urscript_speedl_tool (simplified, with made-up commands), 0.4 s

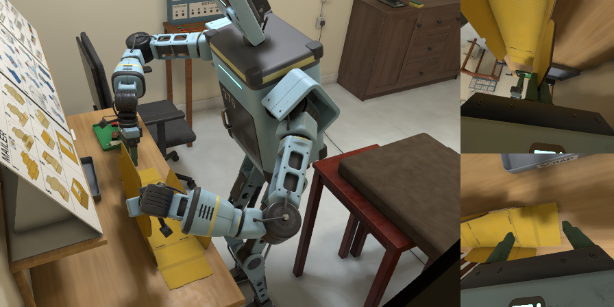R -312 961 1212, 2 96 -28, -45 26 86, 97. L -211 875 892, -33 69 64, -90 -1 -45, 2. Base. Camera 1883, 3 61 80, 100 -5 0

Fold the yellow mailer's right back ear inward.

right: speedl(in_tool([0.097, 0.017, 0.039, 0.08, 0.01, 0.03]), a=5)
right: rq_move(30)
left: speedl(in_tool([0.000, 0.000, 0.000, 0.00, 0.00, 0.00]), a=5)
left: rq_move(255)
set_base([0.000, 0.000, 0.000])
